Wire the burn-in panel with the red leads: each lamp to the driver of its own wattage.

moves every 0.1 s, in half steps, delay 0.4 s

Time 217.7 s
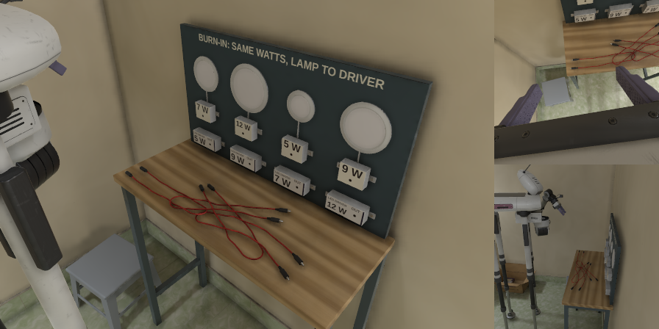C533 R390572462544576548579492440110e308598422

hold
B499498495
B495492483
B489484465
B483477449
B480473438
B478471433
B478471433
B480473439
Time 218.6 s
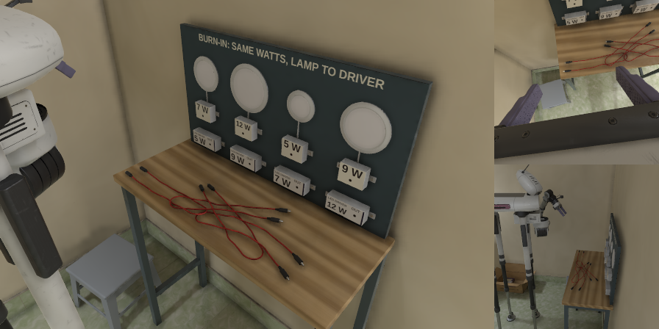C533 R397573458546576545576492436110e314598422

B484478450
B489484465
B495492483
hold
hold
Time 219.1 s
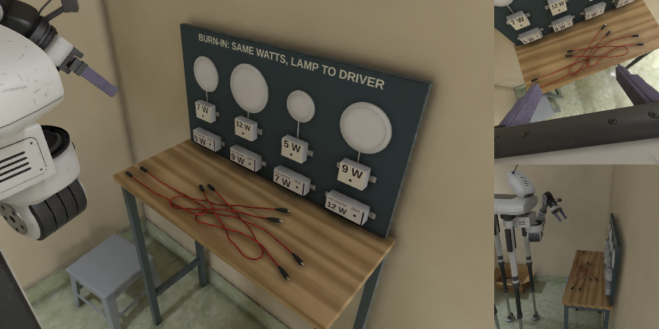C533 R431572434555576534560493421110e342598418

hold
hold
hold
hold
R494522517500492502460e477504469
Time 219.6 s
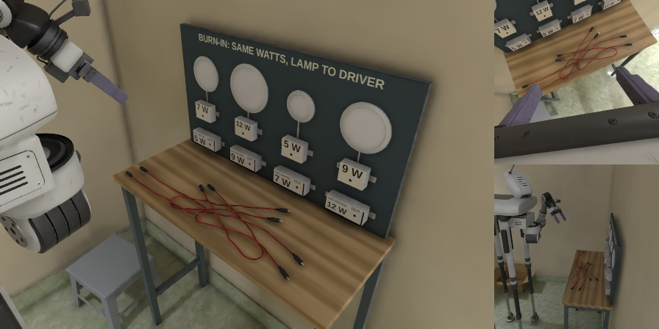C533 R439573426557576531555492417110e349598415

R488548537500480502460e456506430
R479574556498464504460e449508416
R476588568497450506460
R475596576495438507460
R473602577495432509460
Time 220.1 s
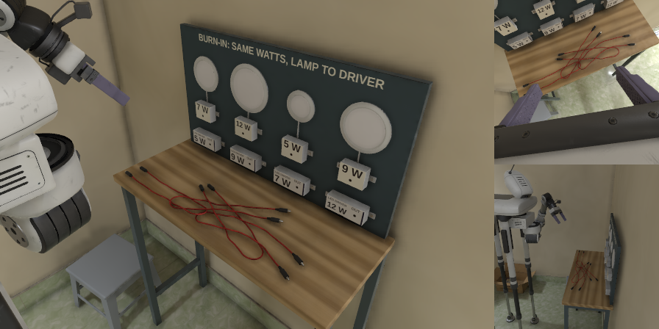C533 R438575428555577533558493419110e348598414

R471600577493430509460
R473600575493428507500
R473600577491428505500
R473600577491428505500
R473600577491428505500
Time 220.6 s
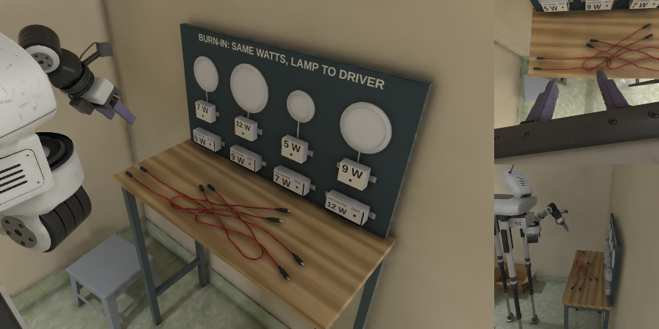C533 R432599446530581550589495456050e340600399

R473600577492428503500e535470559
R473600577490428501500e541470561
R473598577490428501500
R473598575492434499500
R474598569494442499500
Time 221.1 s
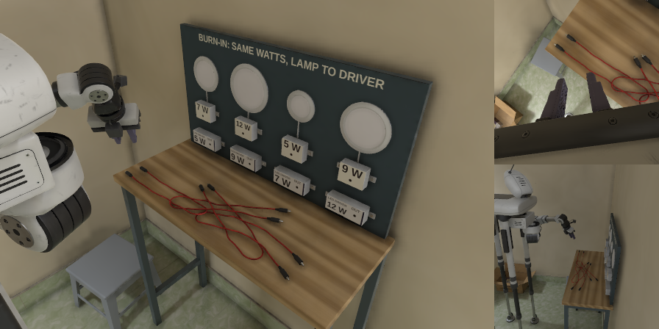C533 R425624465494586550599497517030e344594406

R477586556496458500500
R481568540496472500500
R490540521
R497516508
hold
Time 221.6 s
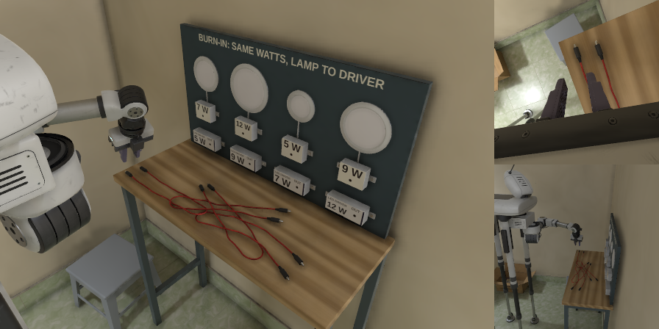C533 R417649484471590532574500567030e353596421

hold
R490522515
R483546528
R478560532
R481556526502500498500
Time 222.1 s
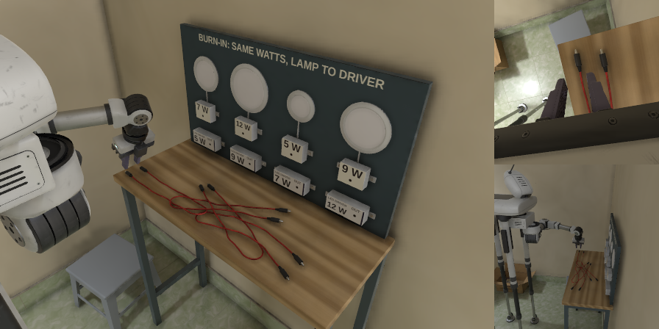C533 R415656487469591529569500573030e356600424

R484544518
R489530511
R493516505
R498506502
hold
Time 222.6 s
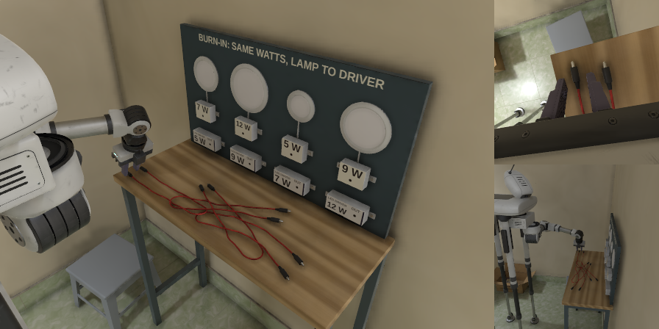C533 R411667493469591529569500573030e356605424

hold
R500500500500500500470
hold
hold
hold
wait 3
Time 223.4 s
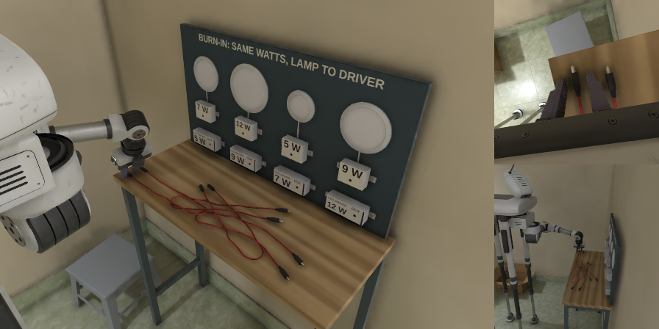C533 R410671494470591530569499573030e356607423

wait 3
R502486500
R504468498500502500500
R515456490500512500500
R528456481500524500500
R554466490500542500500
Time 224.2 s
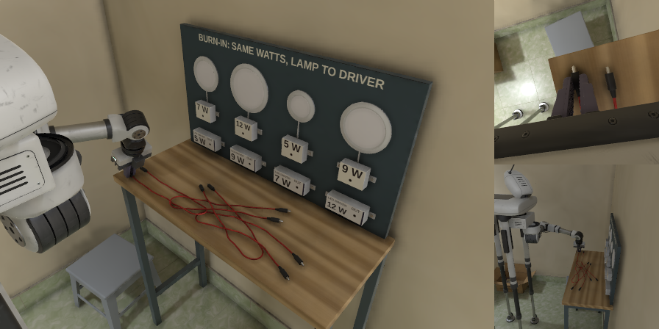C533 R410671494470591530569499573011e356607423

R572478508500558500500
R584486524500568500500
R585490530500570500500
R583492534500570500500
R582492536500572498500
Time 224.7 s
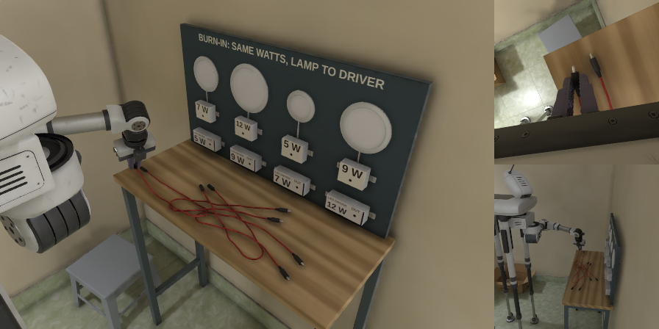C533 R416661492475590534580499560011e355602423

R580492538500572498500
R582494538500572498500
R582496536502570500500
R581496534502570500500
R573496531500562500500
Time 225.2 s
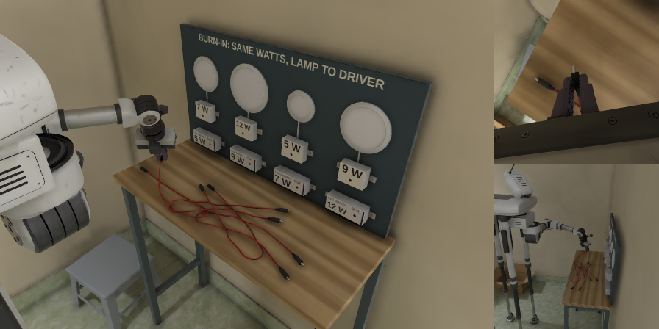C533 R439658501501590543600500497011e360600429

R565498528500550498500
R552504518500532498500
R539506511500516500500
R522504505
R508502501
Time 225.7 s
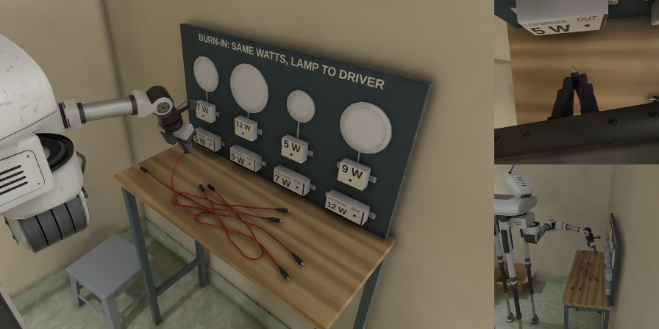C533 R458657510524590535582500442011e369601437

R500502500502500500500
hold
hold
hold
R507500507498500500500
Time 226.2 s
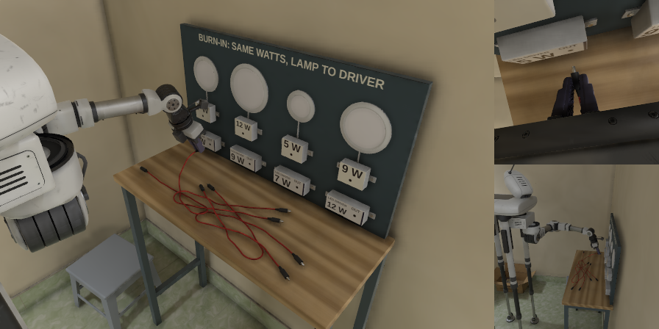C533 R465658513528590532575500434011e375602441

R515498512
R518500516
R516500518
R514500518
R514498516
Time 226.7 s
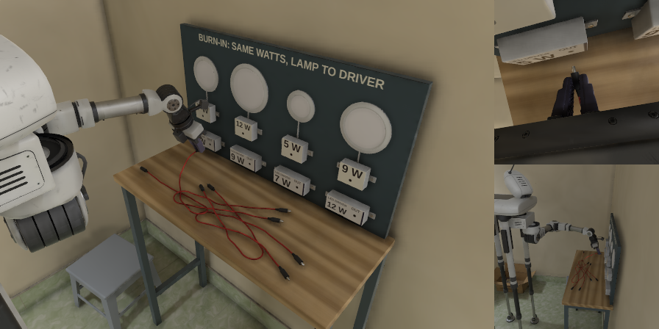C533 R466658513528590533575500434011e376602441

R515500514
R514500516
R514500516
R514500516
hold
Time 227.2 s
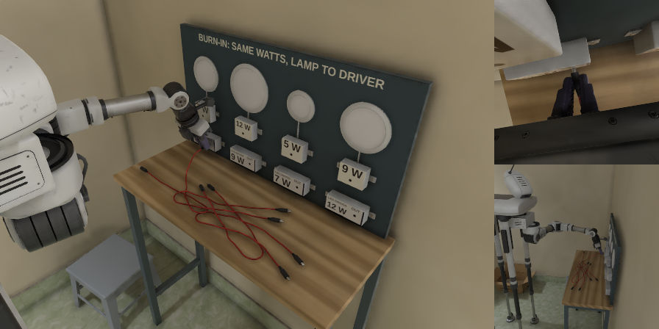C533 R470658517528591532575500434011e381602444

hold
R504500504
R500500500
R498498498
hold
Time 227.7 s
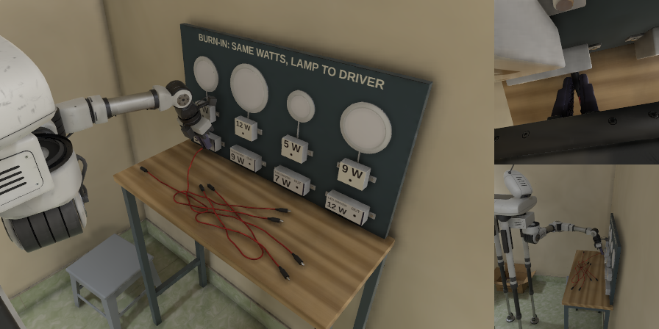C533 R471658518527591531575500434011e383602445

hold
R500498498500502500510
R500498498500502500508
hold
hold
hold
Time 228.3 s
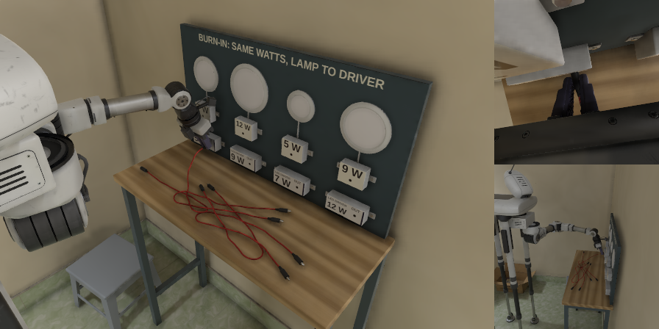C533 R471658518528590532575500434011e382602445

hold
R498498500
R496488496
R495476487500496500500
R498472470500486500500
R504476452500474500500
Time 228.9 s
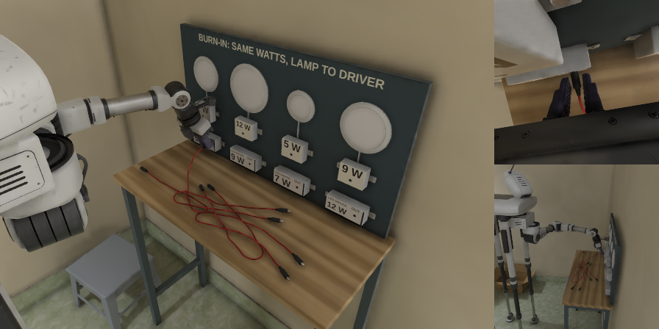C533 R471658518529590532574500433019e382602445

R511484437502458502500
R517492427502444502500
R519496424502434502500
R521498422500432502500e546488521
R521498424500430502500e556492525
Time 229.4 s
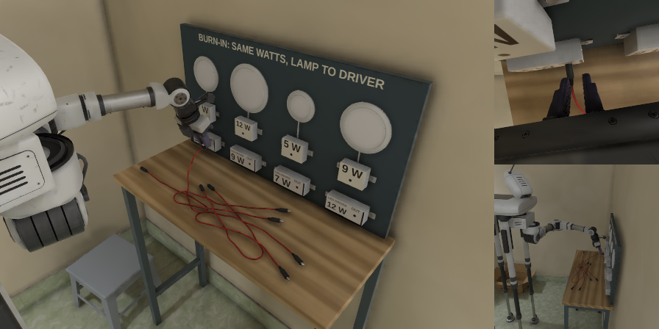C533 R471653512526590535580500440019e379598443

R521500424500430502500
R521502424500430504500
R521500424498430504500
R520504428498432502500e580486519
R517508438500436502500e573458513
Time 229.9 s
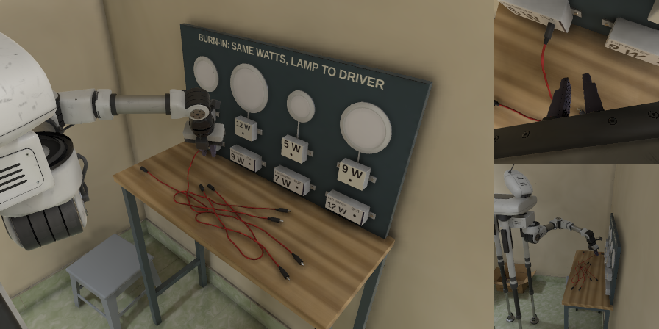C533 R476652493502590543600502491019e387593447

R511514455500452502500e558456507
R505518472498468502500e536480504
R501516488498484500500e518498502
hold
hold
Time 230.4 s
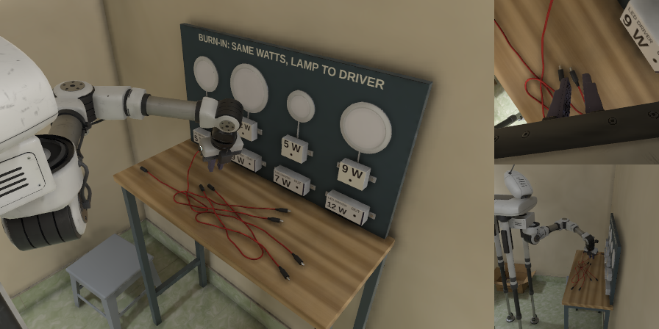C533 R482653475477590536587504548019e405589453

R500500500500500500500
R498504502
R491526507502500498500
R484550514503500494500
R480562518503500494500
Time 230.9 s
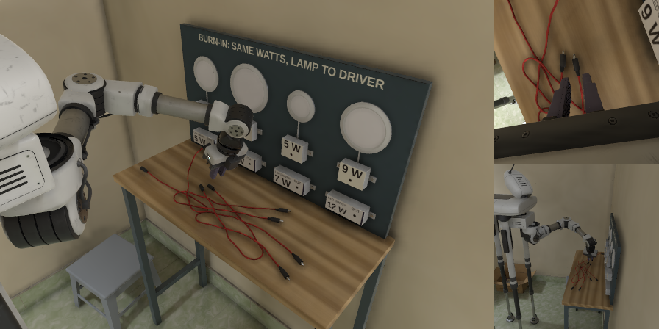C533 R482655471471591531579504561019e410587453

R482560520503502494500
R486546516
R491532511502500498500
R495516505
hold
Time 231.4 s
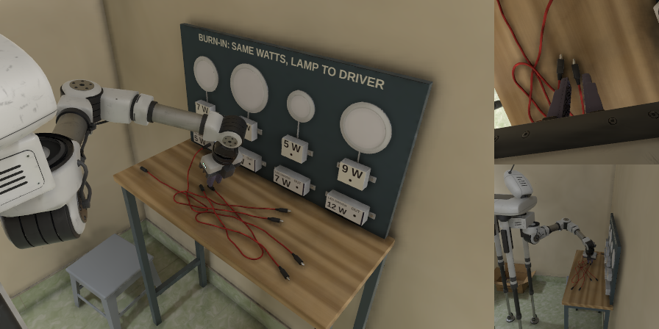C533 R479665474474591533579501561019e407591453

hold
R500502500500500500482
hold
hold
hold
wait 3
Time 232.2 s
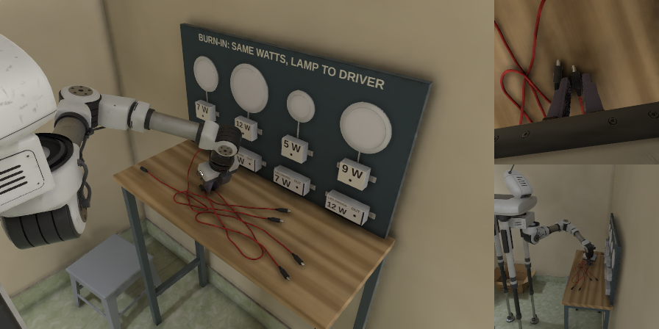C533 R477671476475591534579499561018e405594453

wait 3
R500492500
R500482500500504500500
R502474500500516500500
R504470498500532500500
R509466495502550500500
R517464494502564500500
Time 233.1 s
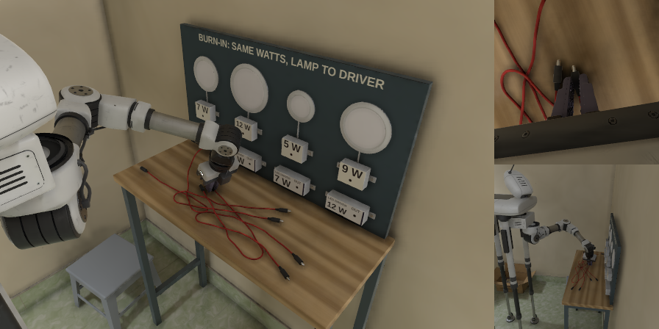C533 R477670476475591534579499561010e405594453

R530468498500570500500
R544476505500570500500
R549484510502572500500
R551488514502572498500
R547488515500572498500
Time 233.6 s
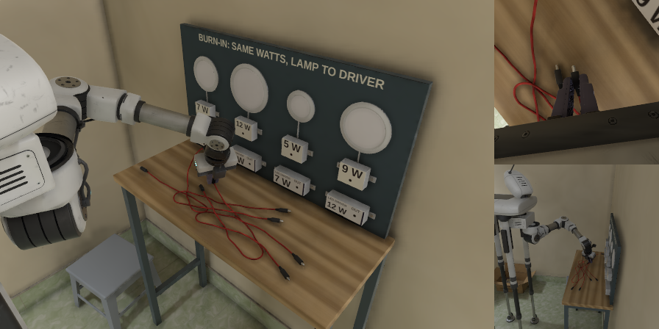C533 R479663475487590541595499532010e399587451

R543492515500570498500
R537498514502566498500
R531502514502556498500
R525504513500538500500
R519504510500520500500
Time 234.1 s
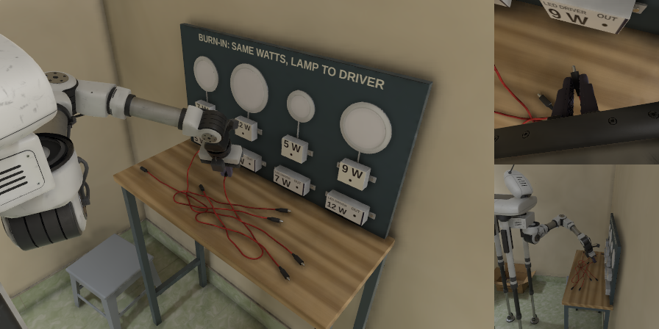C533 R490658478511590543597499476010e395584449

R511504505
hold
hold
hold
hold
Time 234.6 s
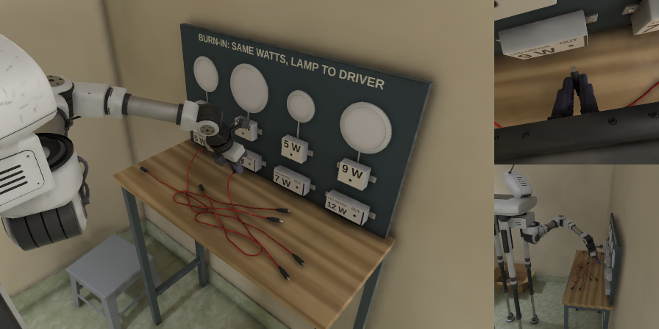C533 R498658481530589534575500434011e393586449

R507500507
R514500516
R518502518
R518500518
R516500516500502500500
R514500518
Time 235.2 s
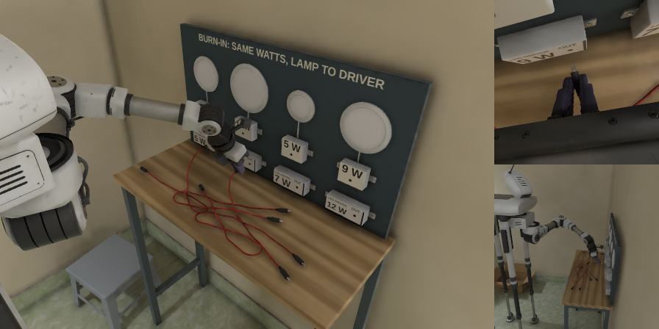C533 R500658483531589534575500433011e394587449

R514500516
R514500516
R514502516
R514502516
R514502516
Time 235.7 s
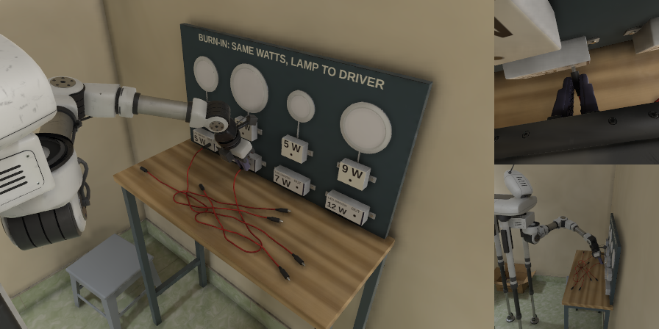C533 R503658487531589533574499433011e398588451

hold
hold
hold
R504500504
R500500500
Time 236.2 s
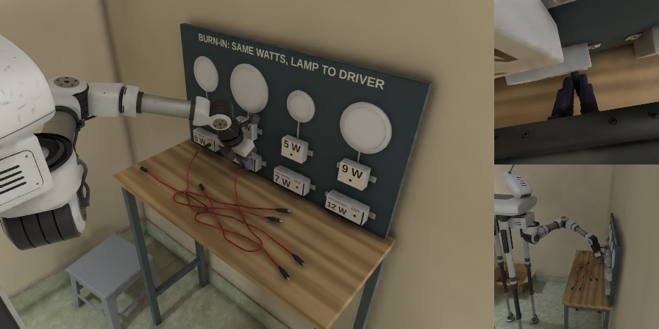C533 R504658488530590532574500433011e400588451

hold
R500500500
hold
hold
R500500500500500500520
hold
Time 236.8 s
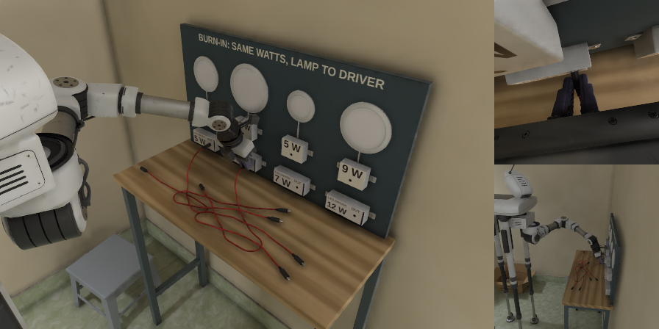C533 R505658488531589533574500433011e400588451

hold
hold
hold
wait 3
R496492496
R495478487
